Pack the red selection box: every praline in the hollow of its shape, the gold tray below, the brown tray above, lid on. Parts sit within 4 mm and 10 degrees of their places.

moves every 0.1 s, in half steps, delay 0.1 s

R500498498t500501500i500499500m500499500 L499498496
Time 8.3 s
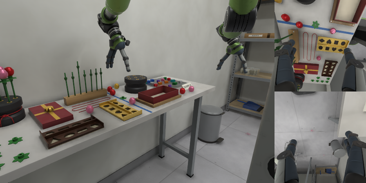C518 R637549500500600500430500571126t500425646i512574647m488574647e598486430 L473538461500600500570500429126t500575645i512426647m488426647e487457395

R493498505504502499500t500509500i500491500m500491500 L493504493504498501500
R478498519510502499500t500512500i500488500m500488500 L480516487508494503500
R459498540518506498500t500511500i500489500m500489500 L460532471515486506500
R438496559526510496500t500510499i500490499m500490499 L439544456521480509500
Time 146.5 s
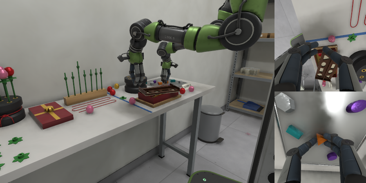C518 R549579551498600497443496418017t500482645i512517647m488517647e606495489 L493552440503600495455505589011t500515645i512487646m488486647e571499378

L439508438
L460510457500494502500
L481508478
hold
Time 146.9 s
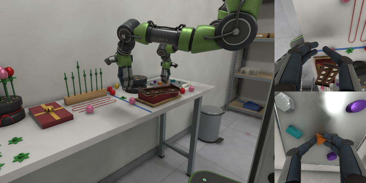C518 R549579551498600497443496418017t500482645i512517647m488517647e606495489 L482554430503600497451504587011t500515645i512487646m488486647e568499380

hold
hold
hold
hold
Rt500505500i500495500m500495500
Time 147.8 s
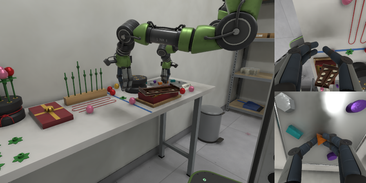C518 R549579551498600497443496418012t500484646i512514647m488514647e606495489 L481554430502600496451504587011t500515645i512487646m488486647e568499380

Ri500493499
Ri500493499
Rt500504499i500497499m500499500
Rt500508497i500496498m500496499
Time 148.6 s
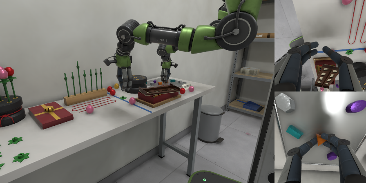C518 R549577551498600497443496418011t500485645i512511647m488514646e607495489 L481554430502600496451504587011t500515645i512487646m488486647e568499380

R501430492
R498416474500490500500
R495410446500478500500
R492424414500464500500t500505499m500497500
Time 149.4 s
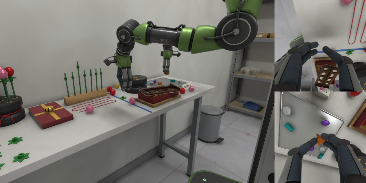C518 R546558527499600497473497404010t500485645i512511647m488514646e621499476 L481554430502600496451504587011t500515645i512487646m488486647e568499380

R487500364498444500500
R487500364498444500500
R487500364498446500500
R488504370498448500500
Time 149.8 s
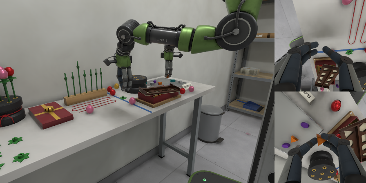C518 R543558506500600497502497400010t500485645i512511647m488514646e627499473 L481554430502600496451504587011t500515645i512487646m488486647e568499380

R489510380498452500500
R491516404498460500500
R493522436496474501500
R497522466496486501500
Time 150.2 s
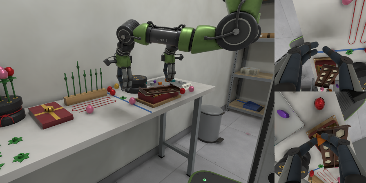C518 R541560487502600497529497404010t500485645i512511647m488514646e631499472 L481554430502600496451504587011t500515645i512487646m488486647e568499380

R500514486t500503499i500495498m500497499
hold
hold
hold
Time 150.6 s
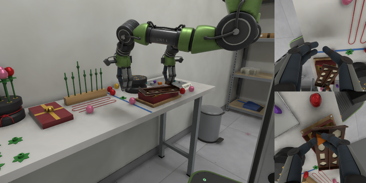C518 R541562484502600496533496406011t500484646i512510647m488514646e632499473 L481554430502600496451504587011t500515645i512487646m488486647e567499380

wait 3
R502508500502500502500
R502516498502502502500
R504520497502502502500
R504516497
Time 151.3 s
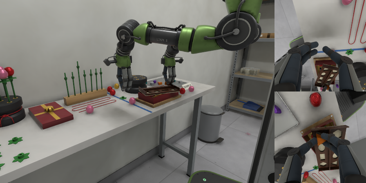C518 R541564484501600497532497405011t500484646i512510647m488514646e632499473 L481554430502600496451504587011t500515645i512487646m488486647e568499380

R502508500
hold
hold
R502500500
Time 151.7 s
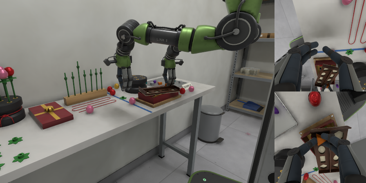C518 R541566484501600497532497405011t500484646i512510647m488514646e632499473 L481554430502600496451504587011t500515645i512487646m488486647e568499380

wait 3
Rt500502499i500498499m500499499
Rt500499500i500499500m500499500
Rt500499500i500502500m500502500
Rt500498500i500503500m500503500
Rt500498500
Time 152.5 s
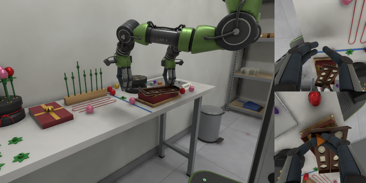C518 R541566484501600497532497405013t500483646i512511647m488514646e632499473 L481554430502600496451504587011t500515645i512487646m488486647e568499380

hold
R502490500t500501500
R502476500t500501500i500504500m500500501
R502464500
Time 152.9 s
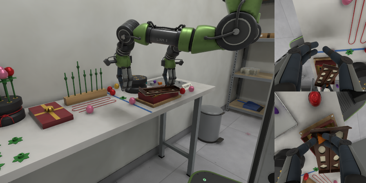C518 R541565484501600497532497405016t500482646i512514647m488517646e632499473 L481554430502600496451504587011t500515645i512487646m488486647e568499380

R502462500i500503499m500499500
R502470500
hold
hold
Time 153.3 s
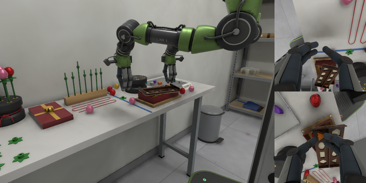C518 R541560484501600497532497405017t500482646i512517647m488516646e632499473 L481554430502600496451504587011t500515645i512487646m488486647e568499380

hold
Ri500499500
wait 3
R508488513500506500500t500495500i500505500m500506500
R517478532500512500500
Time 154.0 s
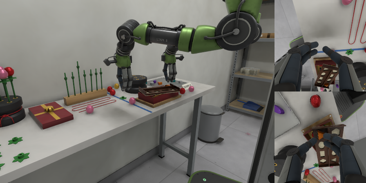C518 R541559484501600497532497405017t500482646i512516646m488516646e632499473 L481554430502600496451504587011t500515645i512487646m488486647e568499380

R533476562500522500500i500505500
R547482588500532500500
R558492611500540500500
R563496620500544500500
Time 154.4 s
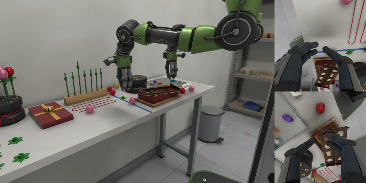C518 R545556493500600497521497402027t500478646i512521646m488522646e635499472 L481554430502600497451504587011t500515645i512487646m488486647e568499380

R564498624502546500500
R564500624502546500500
R564500626502546500500
R564500626500546500500
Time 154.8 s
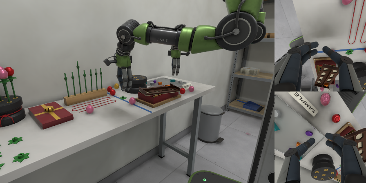C518 R556555514499600496495496400027t500477646i512522646m488522646e637499470 L481554430502600497451504587011t500515645i512487646m488486647e568499380

R564500626500546500500
R564504622502546498500
R558520615502542498500
R552540600502538498500
